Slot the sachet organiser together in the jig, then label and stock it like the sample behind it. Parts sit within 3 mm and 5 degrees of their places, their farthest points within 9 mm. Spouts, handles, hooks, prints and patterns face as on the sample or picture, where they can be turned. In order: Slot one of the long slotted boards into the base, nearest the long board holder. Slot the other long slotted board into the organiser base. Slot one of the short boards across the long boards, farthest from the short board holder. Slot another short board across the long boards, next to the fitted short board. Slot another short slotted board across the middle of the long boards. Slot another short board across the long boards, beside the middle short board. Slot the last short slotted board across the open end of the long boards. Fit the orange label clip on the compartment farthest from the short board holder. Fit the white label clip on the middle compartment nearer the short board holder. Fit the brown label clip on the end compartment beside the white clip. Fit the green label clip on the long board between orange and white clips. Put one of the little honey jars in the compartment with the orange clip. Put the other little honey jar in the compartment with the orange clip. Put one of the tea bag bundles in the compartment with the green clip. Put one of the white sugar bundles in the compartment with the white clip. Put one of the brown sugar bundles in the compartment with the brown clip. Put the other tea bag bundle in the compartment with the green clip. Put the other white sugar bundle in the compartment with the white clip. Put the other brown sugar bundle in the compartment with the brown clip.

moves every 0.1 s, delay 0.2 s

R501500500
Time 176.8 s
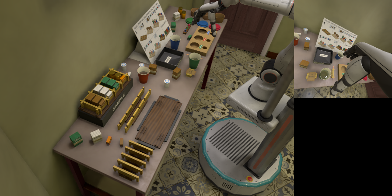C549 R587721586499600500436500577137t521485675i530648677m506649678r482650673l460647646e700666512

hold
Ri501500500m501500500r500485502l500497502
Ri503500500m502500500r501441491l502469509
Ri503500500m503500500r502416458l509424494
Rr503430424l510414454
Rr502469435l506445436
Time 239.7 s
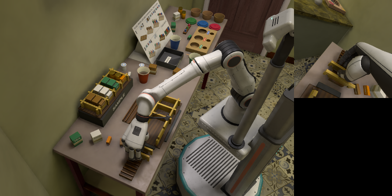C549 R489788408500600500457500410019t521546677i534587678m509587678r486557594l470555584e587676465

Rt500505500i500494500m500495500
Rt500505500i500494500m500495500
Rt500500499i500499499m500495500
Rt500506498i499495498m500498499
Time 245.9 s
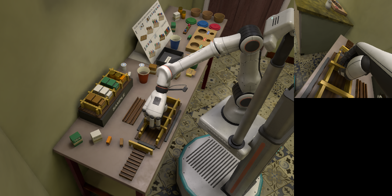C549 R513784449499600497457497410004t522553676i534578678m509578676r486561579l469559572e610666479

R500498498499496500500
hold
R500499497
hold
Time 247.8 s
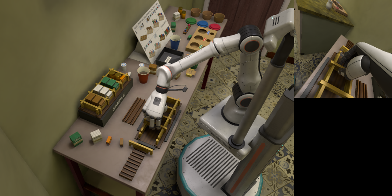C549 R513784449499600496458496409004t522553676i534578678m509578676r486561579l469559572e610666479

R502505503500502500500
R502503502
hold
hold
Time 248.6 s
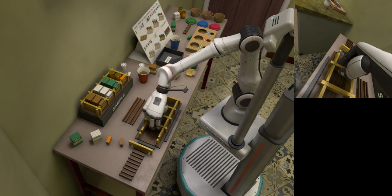C549 R514786450499600496455496411004t522553676i534578678m509579677r486561579l469559572e610666479

R500510500500500499500
hold
hold
R501504501500500500500
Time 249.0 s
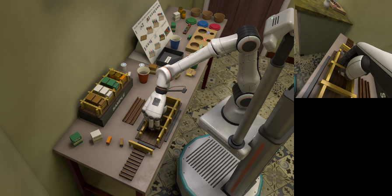C549 R513787450501600495455496411004t521553676i534578678m509579677r486561579l469559572e607667479

R501501501t502522492i497489496m499491496
R501500500t501508498i499496499m500497499
Rt500499500i500501500m500501500
Rt500499500
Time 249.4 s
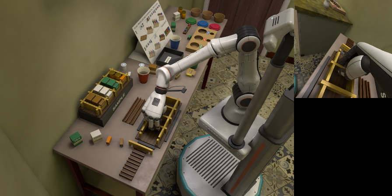C549 R513787450502600495455496411004t521553676i534578678m509579677r486561579l469559572e607667479

Rt500499500i500502500m500502500
Rt500498500i500502500m500502500
R501500501t500497500i500504500m500504500
Rm500502500
Ri500503500r500498503l500499502
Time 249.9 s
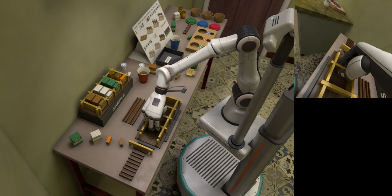C549 R513788450502600495455496411011t521550677i534581678m509582677r486561579l469559572e608667479

Rr500497509l501497508
Rr500499507l500499506
Rm500501501r500499504l500499503
R501498500r500500503l501498504
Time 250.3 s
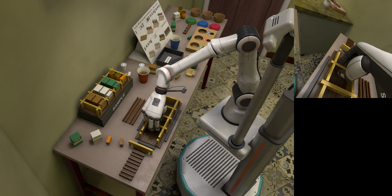C549 R513788450501600495455496411015t521548677i534584678m509584677r486559583l469558575e608667479

R501491500m500501500l501498504
R500483499r500500503l501499505
R495476491r500500503
R489477480501499500500t500498500i500502500m500502500
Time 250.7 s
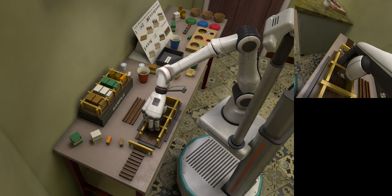C549 R513786450501600495455496411016t521548677i534584678m509585678r486558589l470555581e608667479

R482486469r500500503
R478497463501499501500r500499502
R476503459501499501500
R477503459501499501500
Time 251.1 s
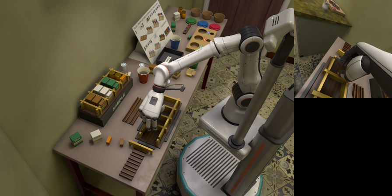C549 R508778442501600496456497410018t521547677i534586678m509586678r486558592l470555584e609667477

R479503463501500502500
R482502469501500502500
R487501476
R491501484
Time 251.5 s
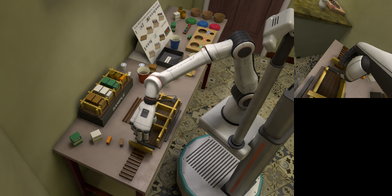C549 R498779425501600500457500410019t521546677i534586678m509587678r486557594l470555584e599670472

R496501492499500502500
hold
hold
hold
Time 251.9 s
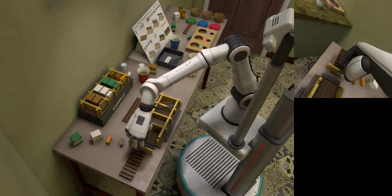C549 R494780417501600500457500410019t521546677i534586678m509587678r486557594l470555584e594672470

R501505501
R501511500
R501515500
R501514500
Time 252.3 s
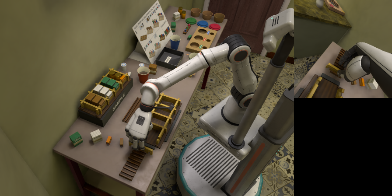C549 R494781417500600500457499410019t521546677i534586678m509587678r486557594l470555584e594672470

R501511501
R501507501
hold
hold
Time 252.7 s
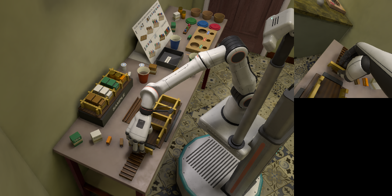C549 R494787417500600500457500410019t521546677i534586678m509587678r486557594l470555584e592673469

hold
Rt500506500i500494500m500495500
R501500500
Rt500506500i500493500m500495500
Rt500505500i500493500m500495500
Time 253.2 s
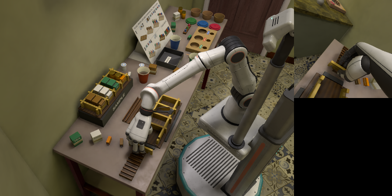C549 R494788417500600500457499410017t521547677i534585679m509586678r486557594l470555584e591673469

Rt500501500i500498500m500495500
Rt500500499i499499499m500495500
Rt501509497i499494498m500498498
Rt502521493i498489496m499494496r500500496l500501497
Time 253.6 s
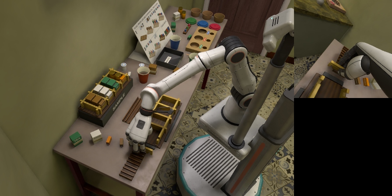C549 R494788417500600500457499410007t521551678i535579679m509580678r486557594l470555584e591673469

Rt503531489i497485495m499490494l501501496
Rt503531488i496484494m499488494r500500496
R501493501r500500496l501501496
R501483501m499487494r499500496
